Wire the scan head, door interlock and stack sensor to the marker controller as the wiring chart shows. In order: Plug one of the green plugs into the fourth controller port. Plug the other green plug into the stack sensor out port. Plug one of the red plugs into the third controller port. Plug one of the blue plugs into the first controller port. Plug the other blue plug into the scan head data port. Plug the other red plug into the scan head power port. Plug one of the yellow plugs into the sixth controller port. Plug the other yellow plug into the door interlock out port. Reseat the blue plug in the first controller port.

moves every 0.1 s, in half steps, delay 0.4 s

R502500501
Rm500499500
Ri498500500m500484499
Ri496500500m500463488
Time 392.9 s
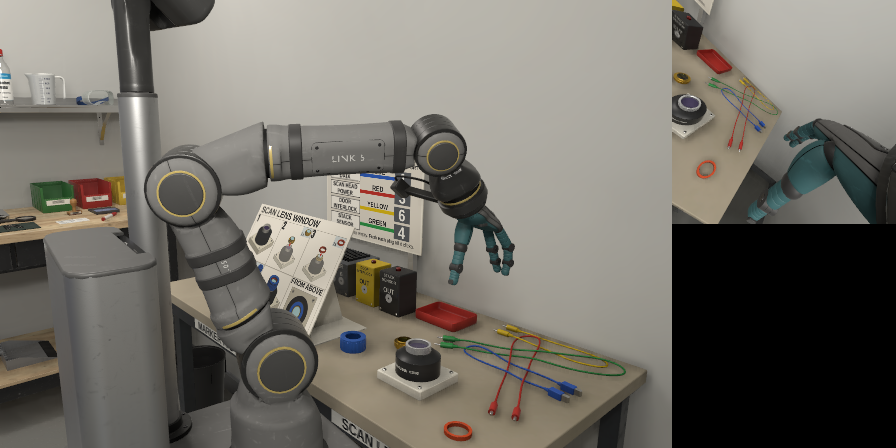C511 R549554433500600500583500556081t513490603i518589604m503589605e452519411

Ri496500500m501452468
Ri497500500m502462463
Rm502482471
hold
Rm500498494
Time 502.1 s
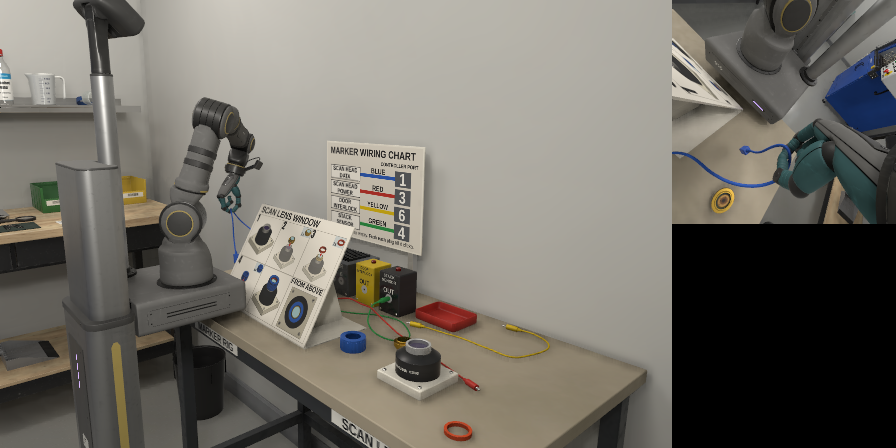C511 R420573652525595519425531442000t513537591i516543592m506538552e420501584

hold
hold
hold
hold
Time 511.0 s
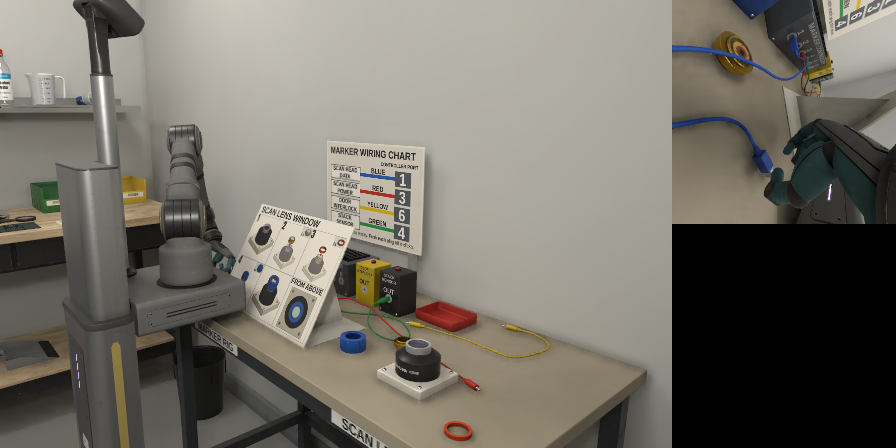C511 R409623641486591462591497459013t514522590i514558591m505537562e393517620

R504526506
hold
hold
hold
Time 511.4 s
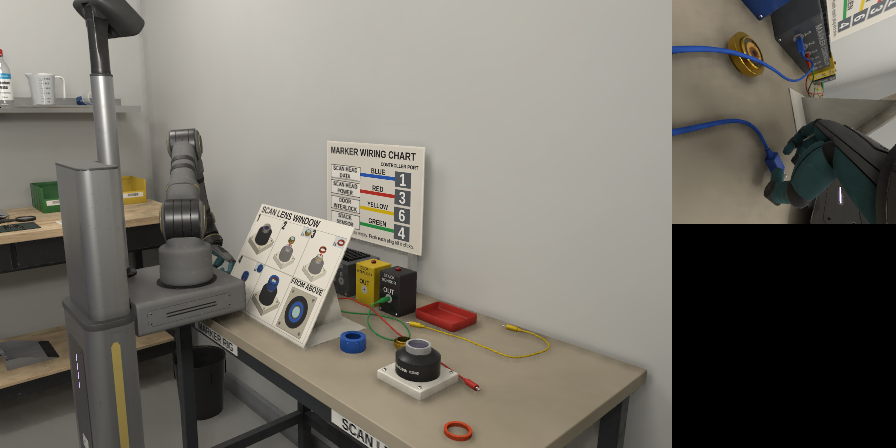C511 R410627643487591462591496459013t514522590i514558591m505537562e393520623

hold
Rt500504500i500495500
hold
hold
Rt501503500i501495500
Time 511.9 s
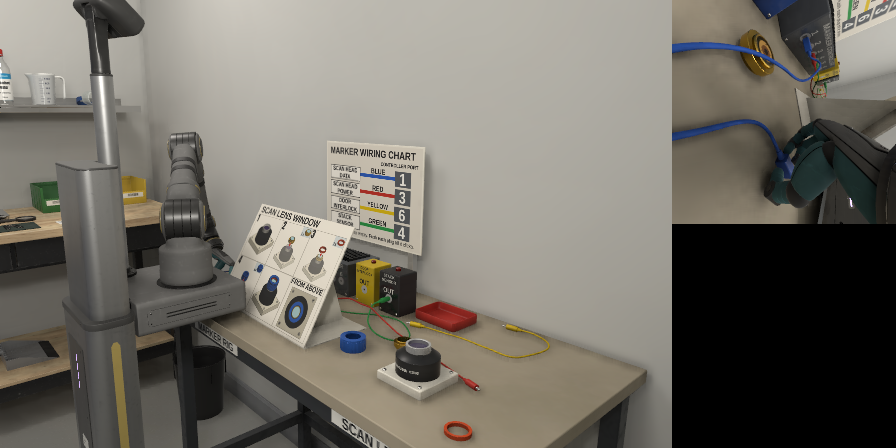C511 R410630644487591461592496460013t514522590i514558591m505537562e392523625

Ri501495500
hold
Rt500497500i500499500
Rt500505497i501493496m500500499
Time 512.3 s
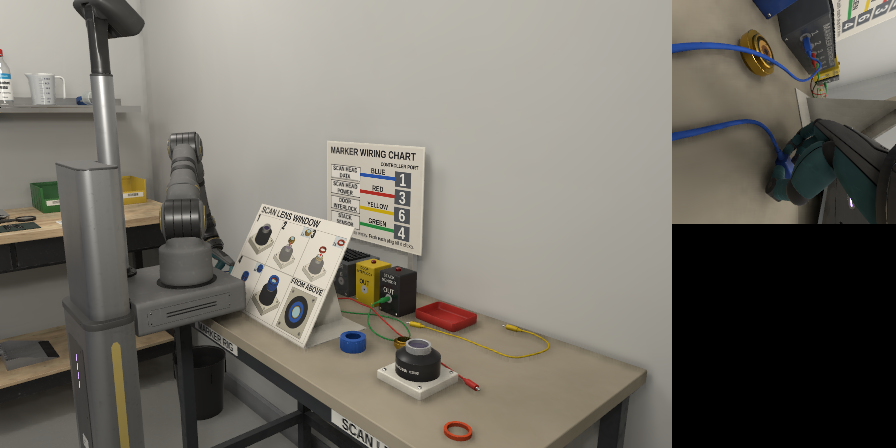C511 R410630644487591462592496460007t514525590i515553591m505537562e392523625

Rt501514493i502487491m500500497
Rt502520489i504483488
R501492498m500500497
R501482498t503520489i502482488m500500497
R501462498
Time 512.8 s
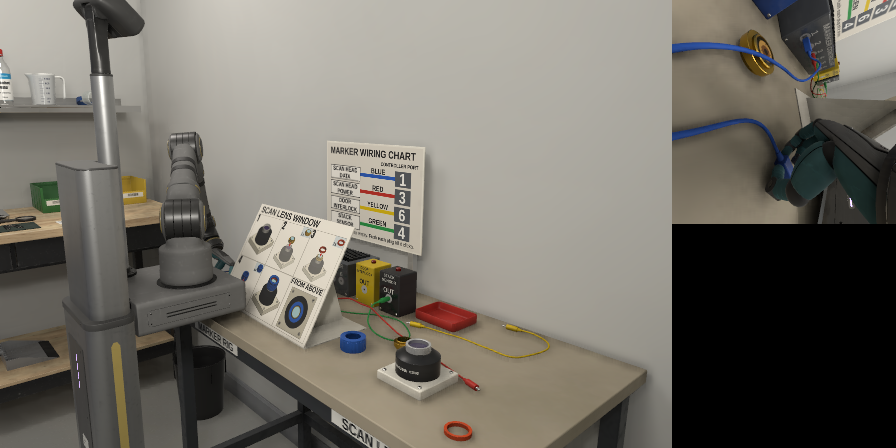C511 R410630644487591462592496460006t515525590i515550591m505537562e392523625

R503438499t503520488m500500497
R503434499i504481487
R503452499
Rm500500498
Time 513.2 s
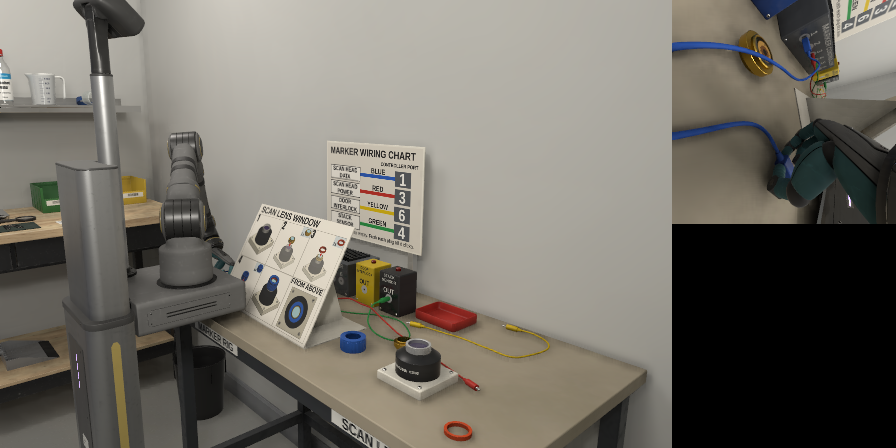C511 R410629644487591462592496460004t514527590i515549591m505537558e392522624

hold
hold
Rm500501498
hold
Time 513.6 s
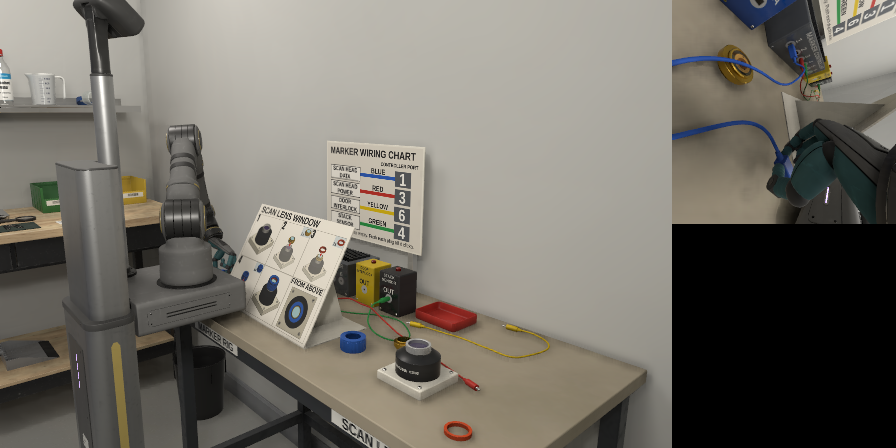C511 R410620644487592462592497460004t515527591i516549592m505537556e393517620

R506490501
R511474505501496503500
R528464516504488511500
R552464531508476523500
R577472544510464533500
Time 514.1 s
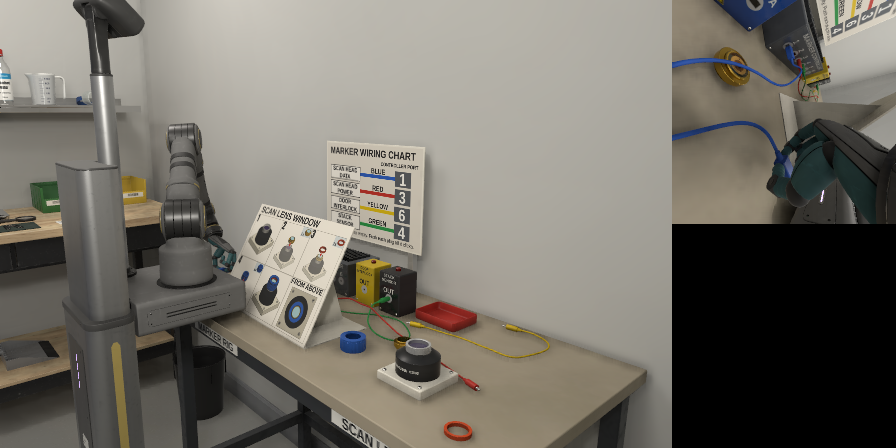C511 R410619644487591462592496460004t515527591i516549592m505538553e393516619

R600480552511454535500
R609490551508452532500
R610498543506450527500
R600502537503454523500
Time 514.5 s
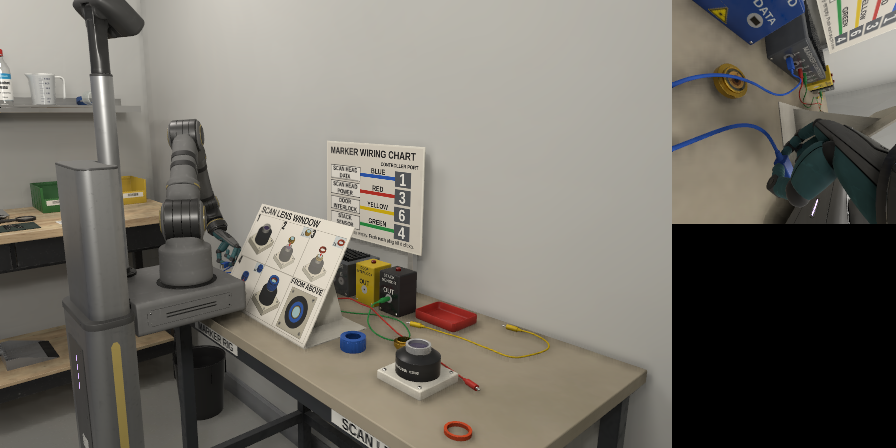C511 R414615647483591462594503467004t515527591i516549592m505538552e395514617

R581502531502456520500
R560502524500464515500
R539502517500474509500
R522500510502484505500
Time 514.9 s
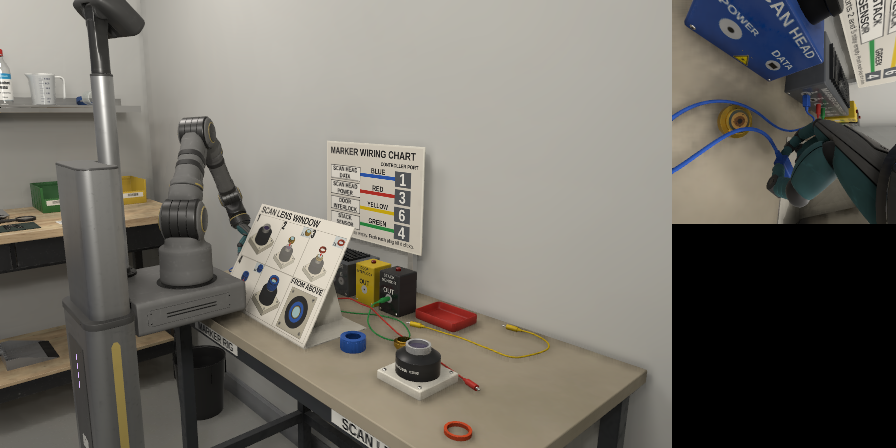C511 R430613655477589461597521492004t515527591i516549592m505538552e403512615

R511500505501492503500
hold
hold
hold
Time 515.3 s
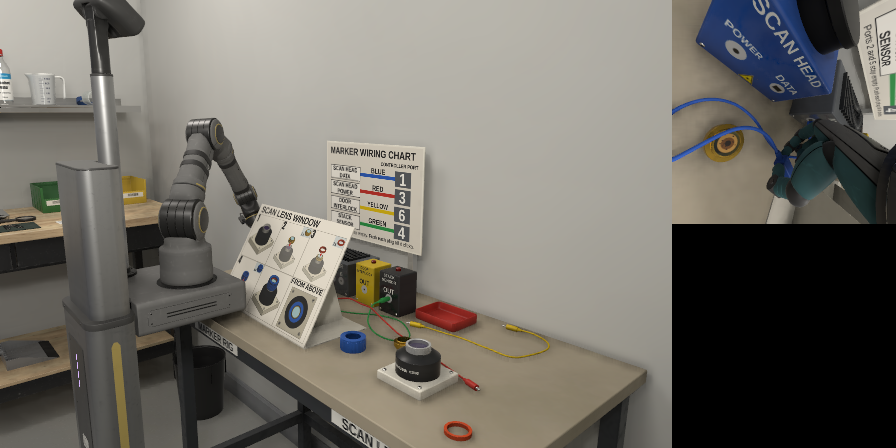C511 R439614658478587456595529510004t515527591i516549592m505538552e409513616

R503498508498478510500
R506498516495456522500
R507498518492436529500
R508498517488428534500
R505500513486426533500
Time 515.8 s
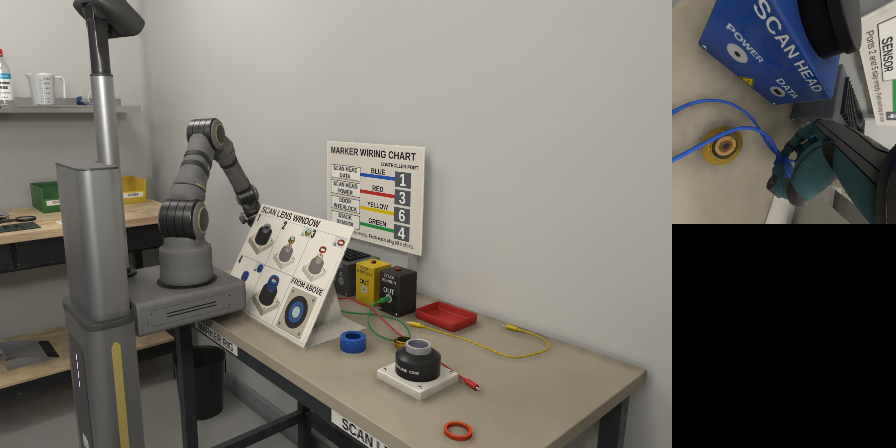C511 R440614659478587456595530512004t515527591i516549592m505538552e409513616

R504500511481424533500
R502502510478424530500
R502502510475424528500
R502502510471426527500
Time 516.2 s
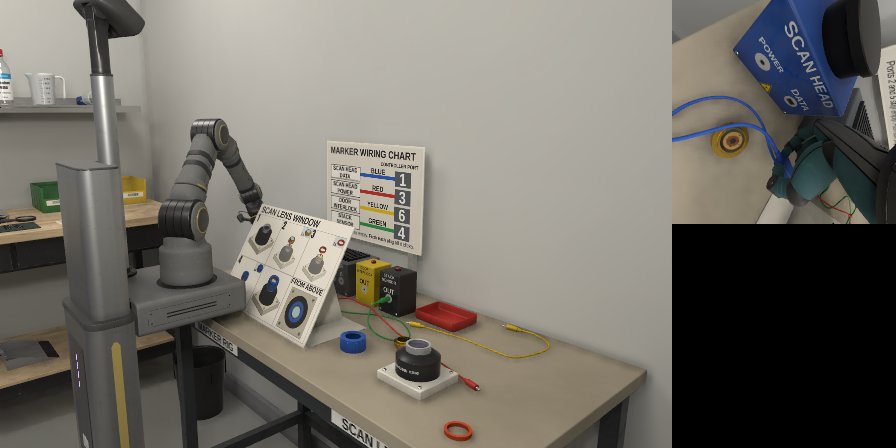C511 R441613661481583447583542535004t515527591i516549592m505538552e412513615

R504502511468426523500
R503502512464426522500
R503502512462426516500
R503502514460426513500
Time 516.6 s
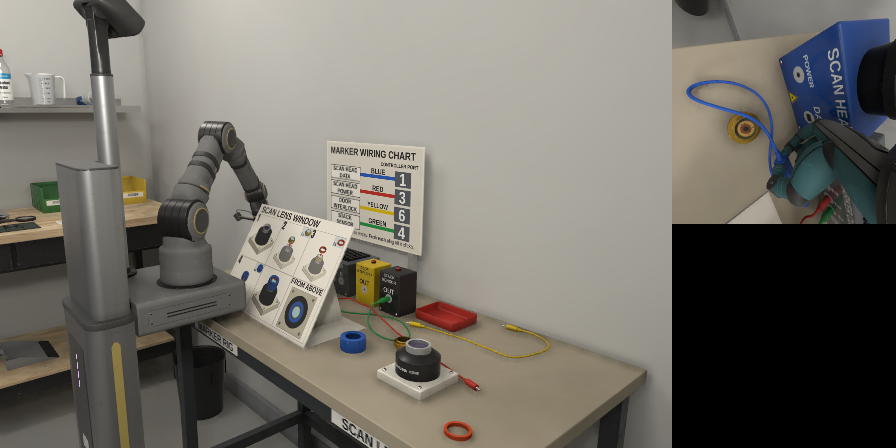C511 R441613662492573432555560558004t515527591i516549592m505538552e417515616

R503504514459426509500
R503504514457428503500
R503504514456428501500
R504504515456428496500
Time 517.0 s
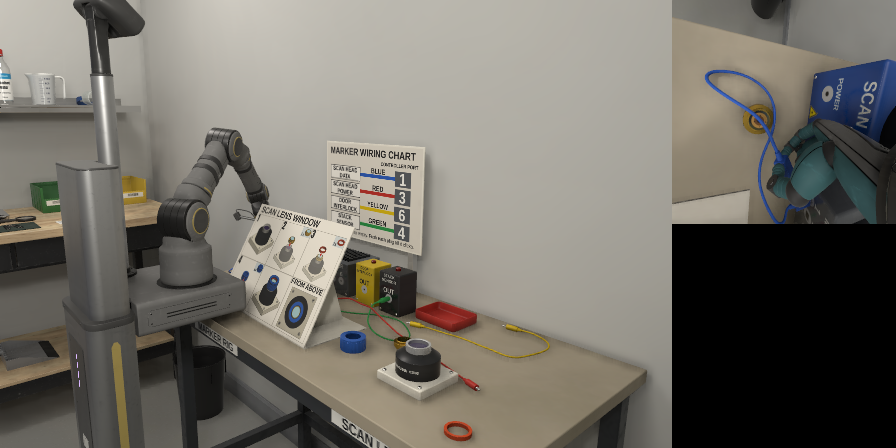C511 R442613664511562422526574562004t515527591i516549592m505538552e420521621

R504506515457428492500
R504512515460428487500
R504518515461430483500
R503524512468440484500
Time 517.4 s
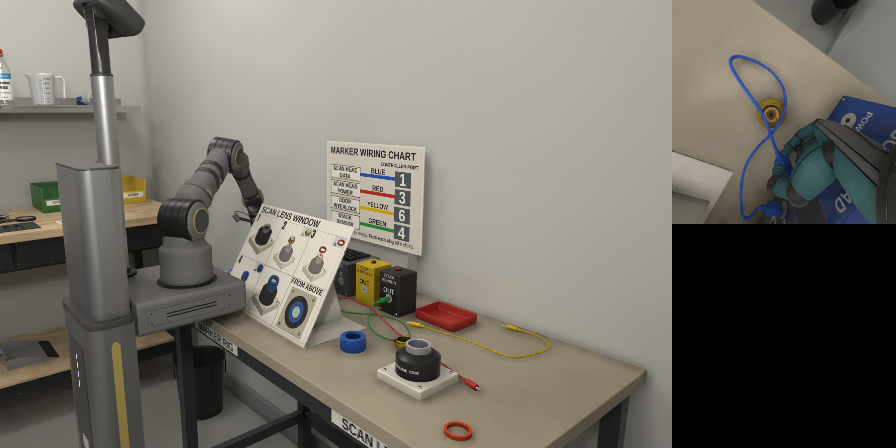C511 R444613666540545420500587549004t515527591i516549592m505538552e419527627

R502530510476452485500
R504526506485468489500
R503520503492480492500
R502510501495490496500
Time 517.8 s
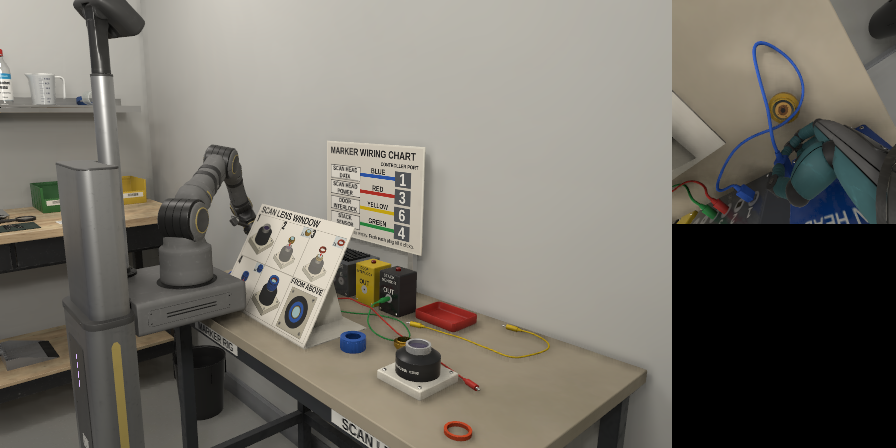C511 R445614669574523437489597522004t515527591i516549592m505538552e415533631

hold
hold
hold
R507502505496498498500
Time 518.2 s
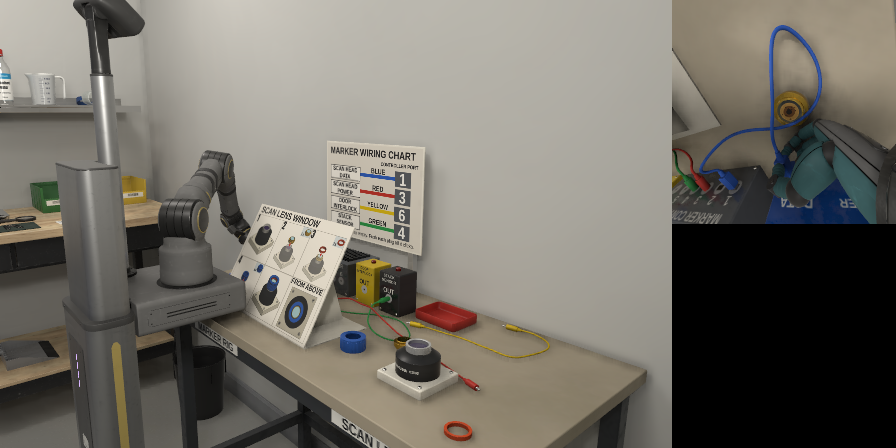C511 R446618671587511451492599510004t515527591i516549592m505538552e411537634

R511504509493498495500
hold
hold
hold
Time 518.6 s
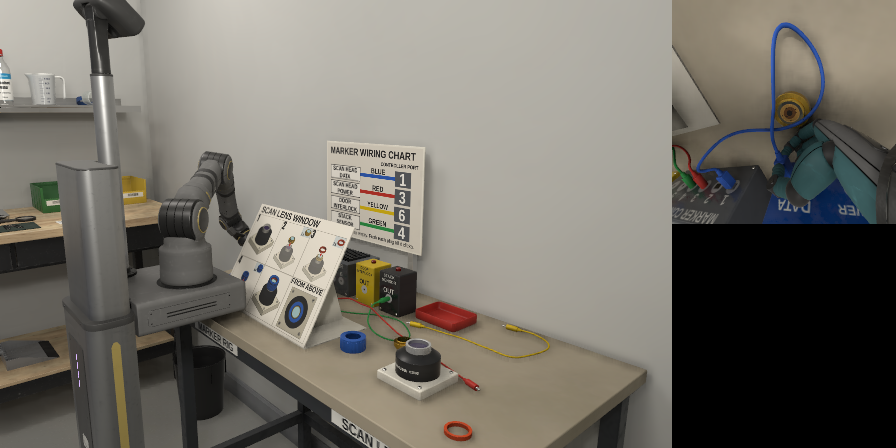C511 R446619671588510454493599508004t515527591i516549592m505538552e411537634

hold
hold
R502500501
R504500502
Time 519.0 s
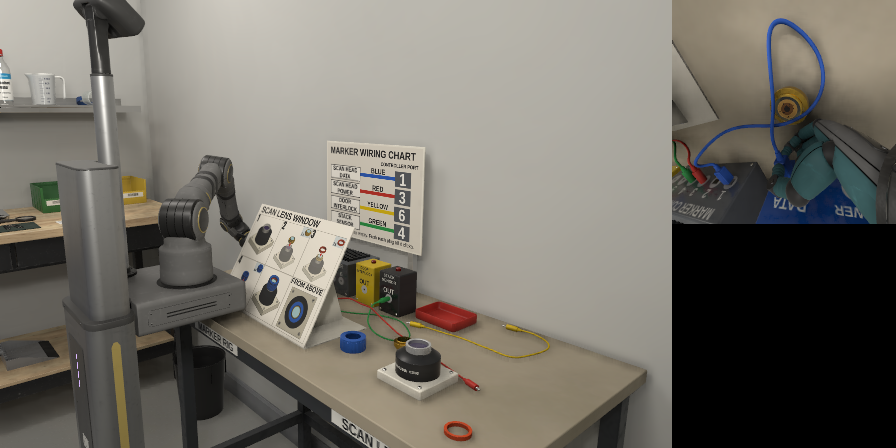C511 R447619673589506454496600505004t515527591i516549592m505538552e410540635

R507500505
R510500507
R512500507
R514498508
R512498507
hold
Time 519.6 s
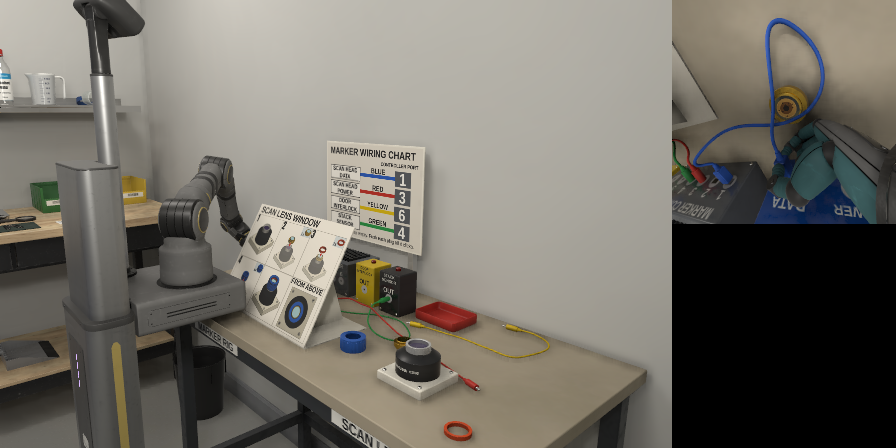C511 R447619673589506454496600505004t515527591i516549592m505538552e410540635

R511498505
R503500499
hold
hold
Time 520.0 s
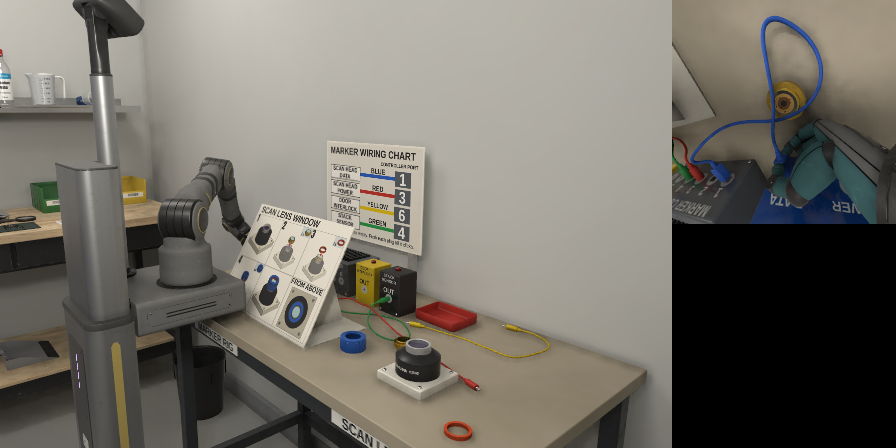C511 R448619674589506454495600505004t516527591i516549592m505538552e411542636

hold
hold
hold
R494500489
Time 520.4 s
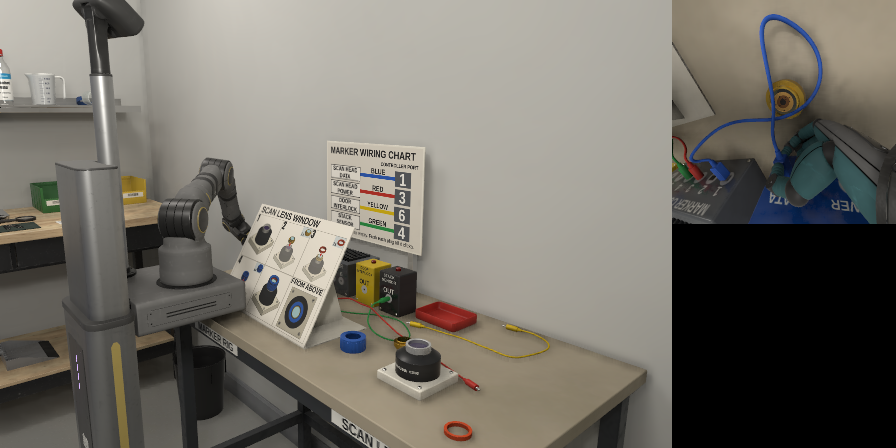C511 R449619675589506455496600505004t516527591i516549592m505538552e411542636

R486502481498500499500
R484502482
hold
R496500494
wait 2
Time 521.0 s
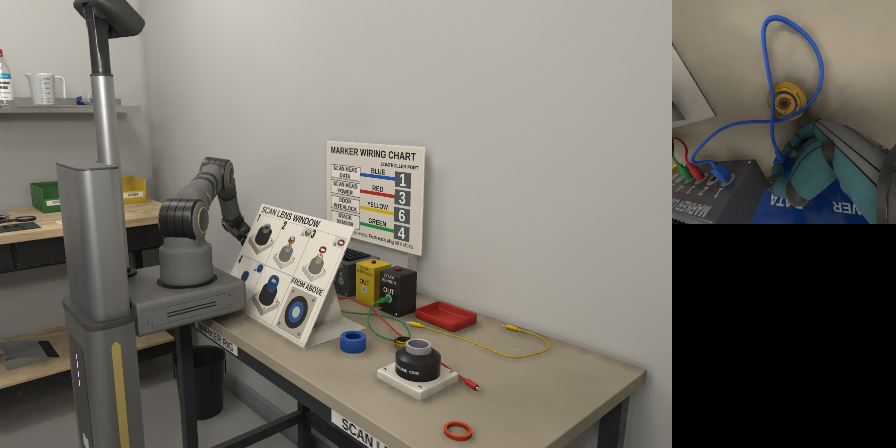C511 R448620673589506454496600505004t516527591i516549592m505538552e411541635

hold
R501500498499498502500
R503498503493498506500
R506496507489498510500
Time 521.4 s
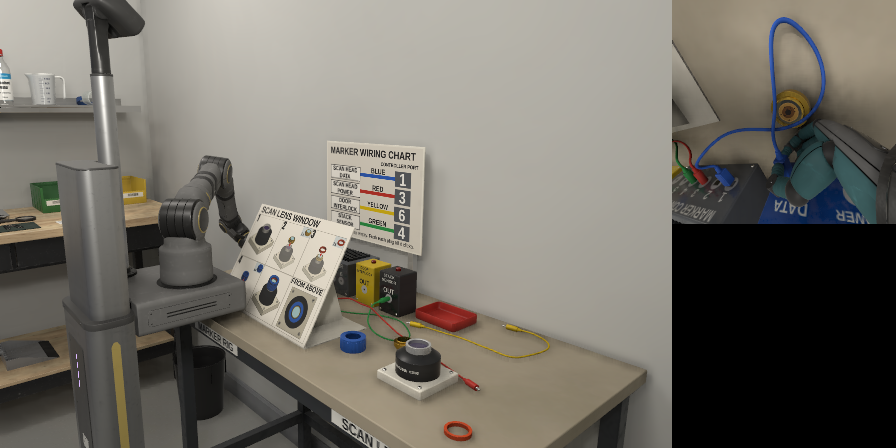C511 R447620672589505454496600504004t516527591i516549592m505538552e410540635

R509496508490498509500
R512496507
R514498508
R513498510
R513498510
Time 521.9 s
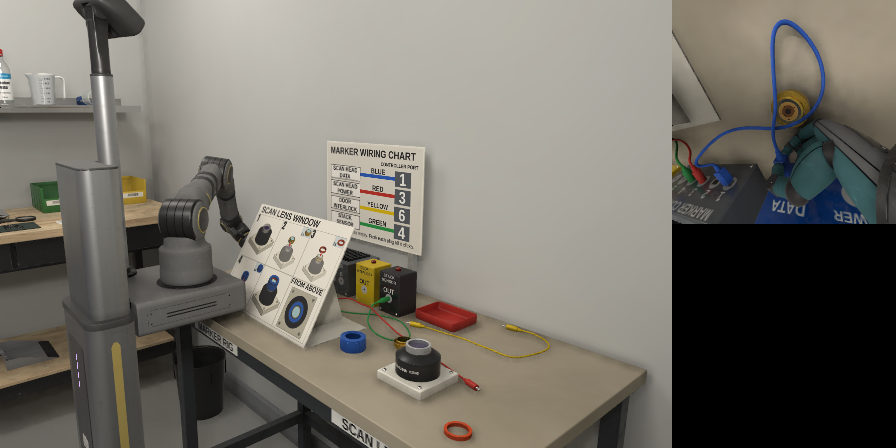C511 R447620673589507455493600501004t516527591i516549592m505538552e410541635

R510500507
hold
hold
R503500499
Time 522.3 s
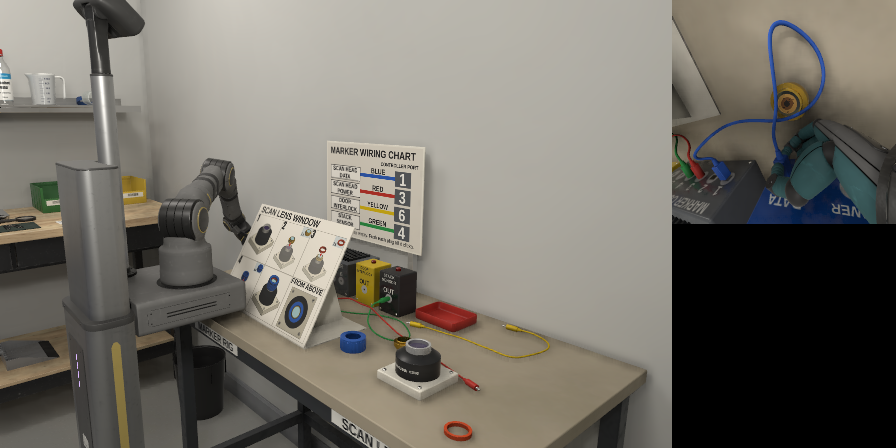C511 R448619674589507455491600499004t516527591i516549592m505538552e411542636

hold
hold
hold
hold
hold
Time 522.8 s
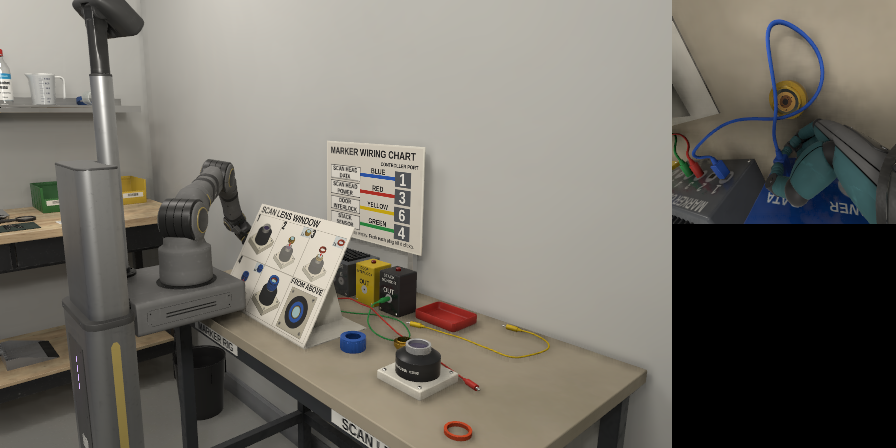C511 R449619675589507455492600499004t517527591i516549592m505538552e412543636

R492500492499500502500
R485500485
R485500485
hold
Rt500520487i504481486
hold
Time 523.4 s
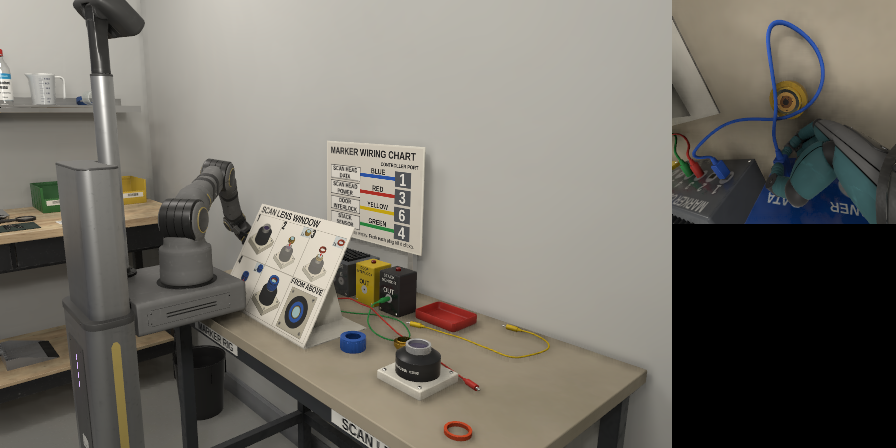C511 R449619674589507455492600499004t516527591i516549592m505538552e411543636

hold
R500498500
R501498503
R505496504
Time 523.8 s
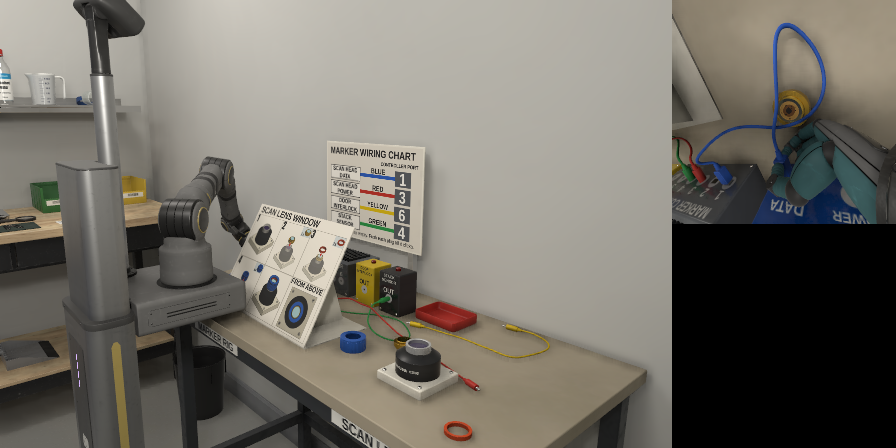C511 R447620673589507455491600499004t516527591i516549592m505538552e411541635

R508498506
R512498507
R514500508
R516500509
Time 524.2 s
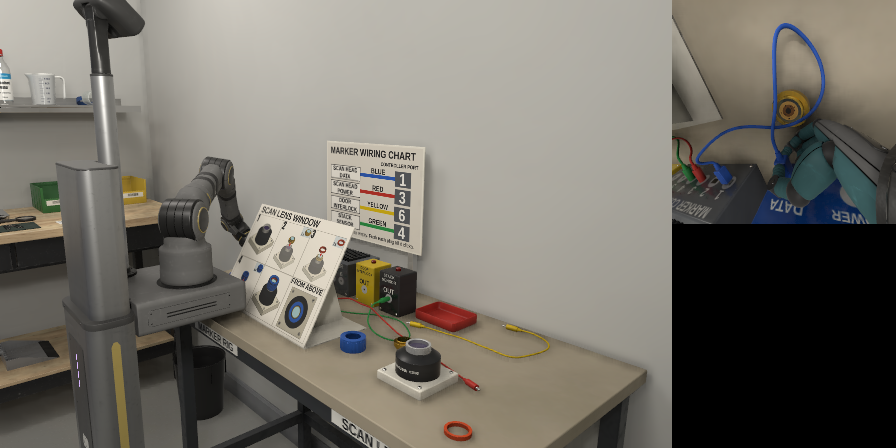C511 R447619673589508455491600499004t514527591i515549592m505538552e411541635

R517498507
R502500501
hold
hold
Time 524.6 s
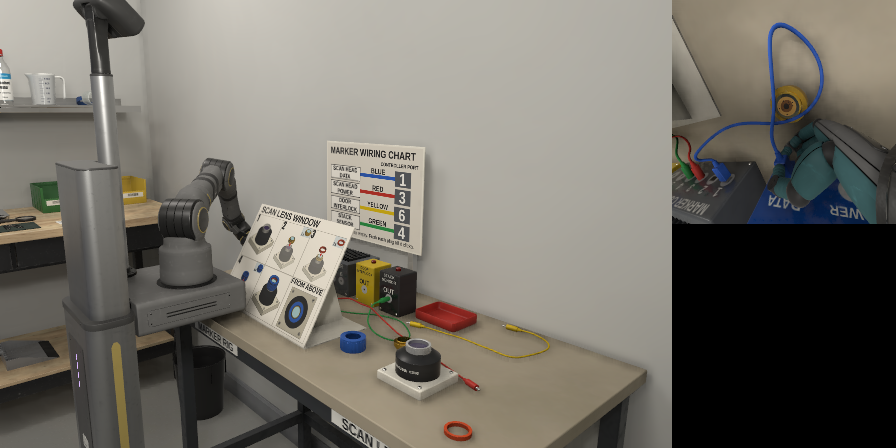C511 R448619674589508455491600499004t514527591i515549592m505538552e411542636

R501498498
hold
hold
R494498493498500499500
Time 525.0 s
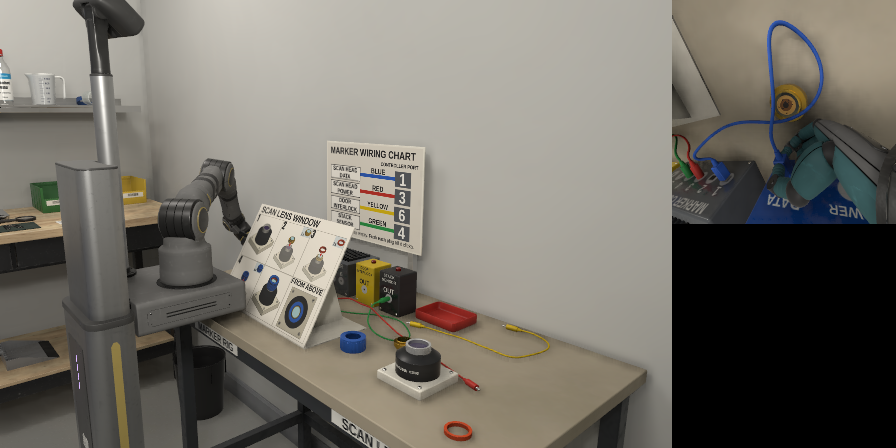C511 R448619674589507455491600499004t515527591i515549593m505538552e411542636

R488498488
R488498488
hold
R498498495
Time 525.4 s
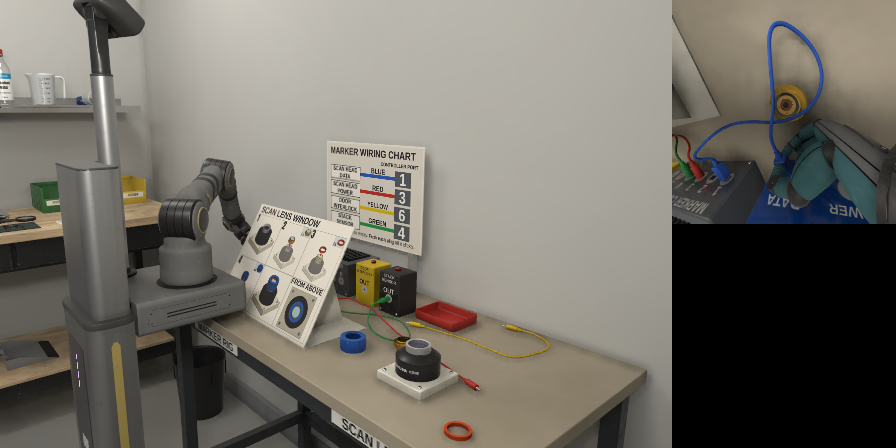C511 R448619674589508455491600499004t515527591i515549593m505538552e411542636

hold
R501498498
hold
hold
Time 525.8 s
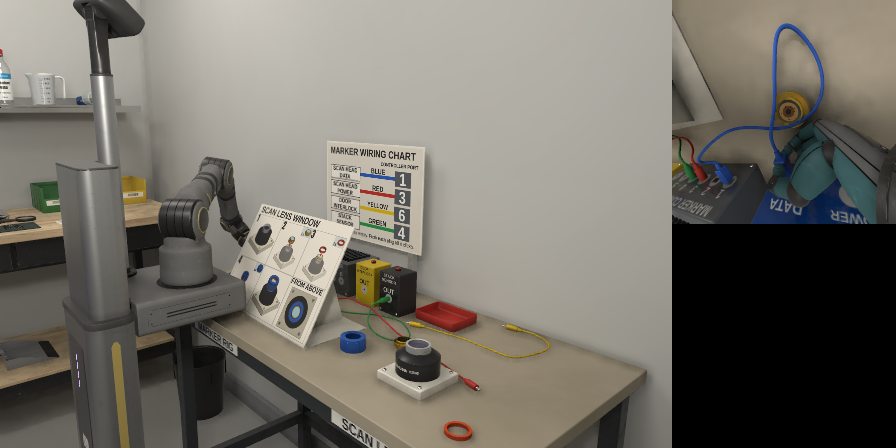C511 R446619673589507455491600498004t515527591i515549593m505538552e410541636

R506498501514502493500
R512498503524502489500
R512496503524502489500
R508498501516500494500
R504498500
hold
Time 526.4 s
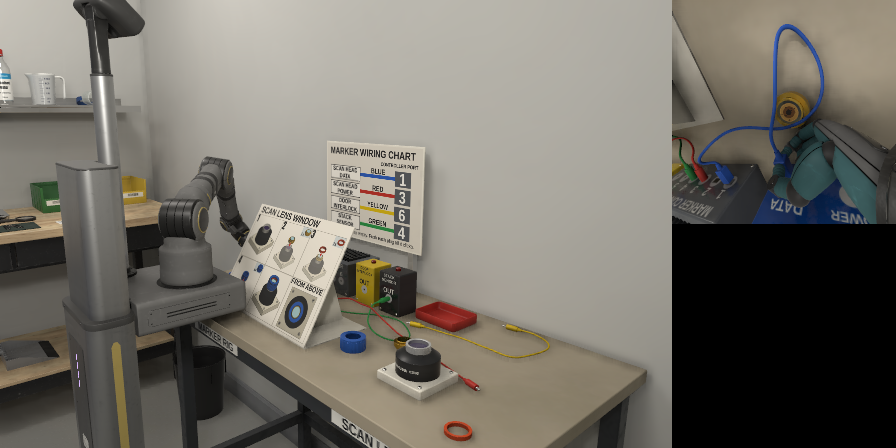C511 R446619673589507455492600499004t515527591i515549593m505538552e410541635

hold
hold
R502498501
R507498503
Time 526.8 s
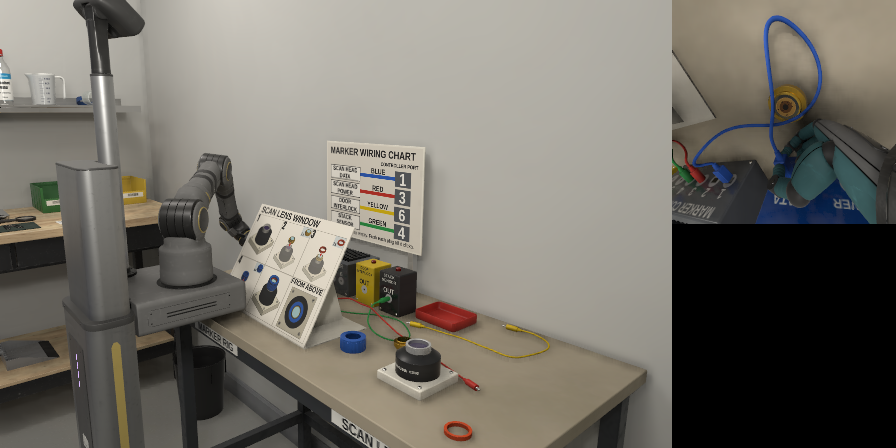C511 R447619673589507455497599510004t514527591i515549593m505538552e410538634

R510498507
R514500508
R514500508
R513500506
R509498504
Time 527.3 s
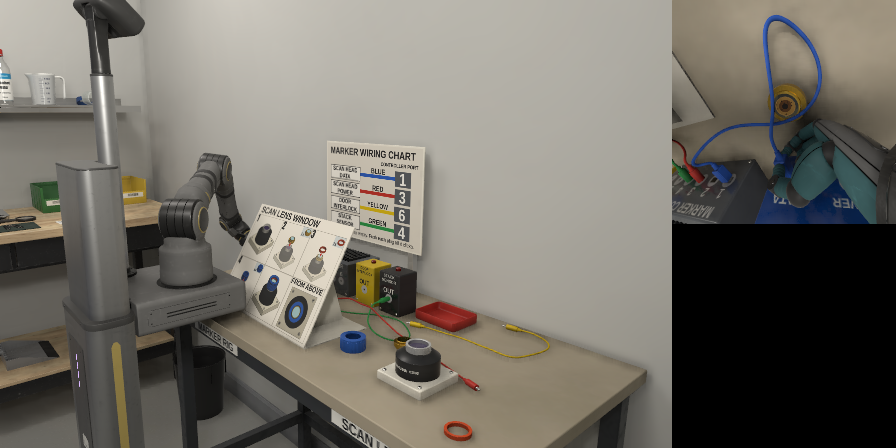C511 R448619674589507456497599510004t514527591i515549593m505538552e410538634

hold
Ri504481484
hold
hold
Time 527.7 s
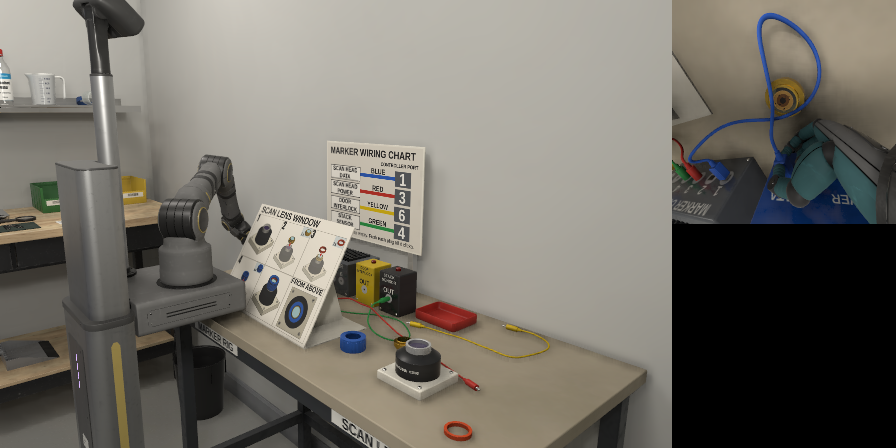C511 R449619675589507456497599510004t514527591i515549593m505538552e410539635

hold
R507498503
R513498506
R516498509
R519498511
R521498511
R521498511503500499500
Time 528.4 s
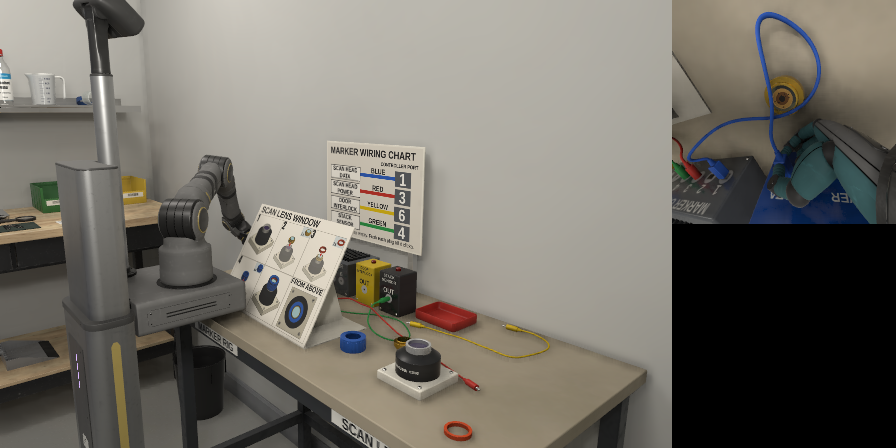C511 R449619675589507456497599510004t515528591i516549592m505538552e410540635

hold
R511498505
R506498502
R500498500
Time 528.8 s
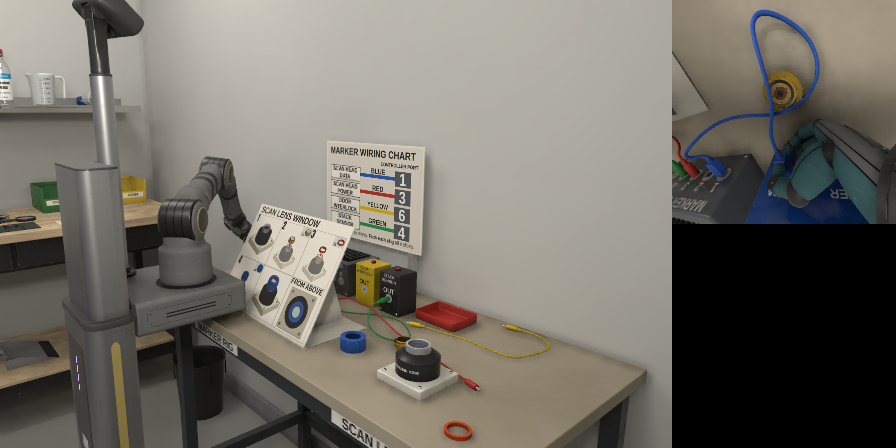C511 R451619676589507456497599510004t515528590i516549592m505538552e411541635

R499496497
hold
R499498497
hold
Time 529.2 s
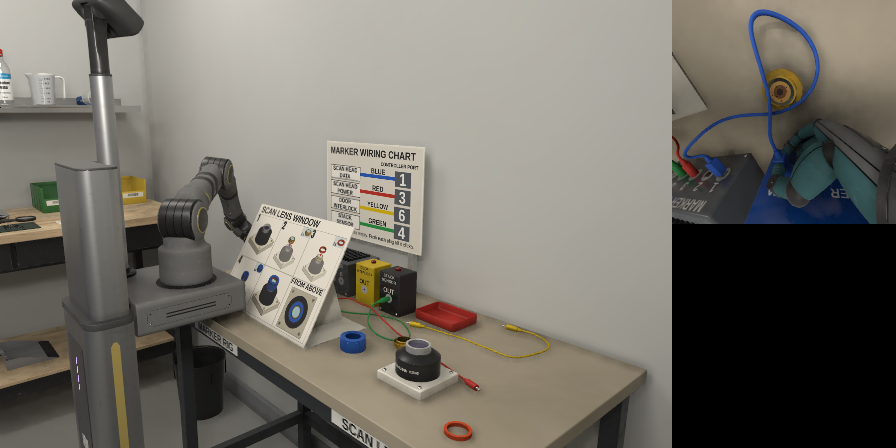C511 R451619676589507456497599510004t515527590i516549592m505538552e411541635

hold
Rt501513493i502486491
Rt500503498i500496498
Rt500499500i500501500
Rt500498500i500502500
Rt500498500i500502500
Rt500497500i500503500
Rt500497500i500503500
